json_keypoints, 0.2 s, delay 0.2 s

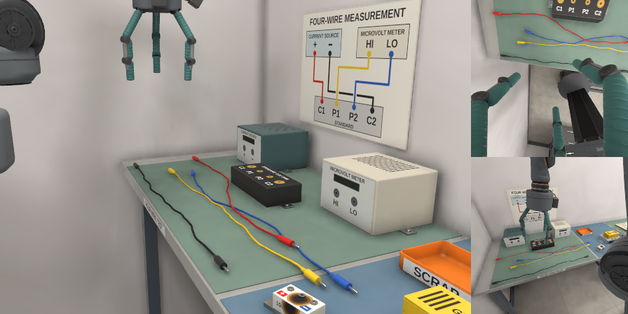R 539 10 277, 6 8 -99, 26 -96 -7, 122. Base. Camera -175 -633 333, 82 51 -24, 53 -85 0
{"arm": {"points": [531.9, -0.4, 396.7, 520.2, 77.9, 282.0, 557.4, -58.5, 272.6]}, "base": [0.0, 0.0, 0.000]}

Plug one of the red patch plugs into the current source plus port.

{"arm": {"points": [560.5, 0.4, 399.7, 542.9, 69.1, 287.3, 606.0, -25.4, 277.5]}, "base": [-0.2, -0.1, 0.000]}
